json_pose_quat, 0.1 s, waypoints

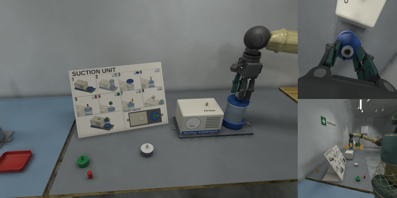R 577 -483 182, 0 0 -100, 82 -57 0, 48. Base. Camera 276 263 597, 66 -52 -54, -63 -78 -1
{"arm": {"position": [0.577, -0.483, 0.182], "rotation": [0.002, -0.886, -0.463, 0.000], "gripper": 0.048}, "base": [0.000, 0.000, 0.000]}

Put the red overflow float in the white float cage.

{"arm": {"position": [0.577, -0.479, 0.198], "rotation": [0.000, -0.885, -0.466, 0.001]}}
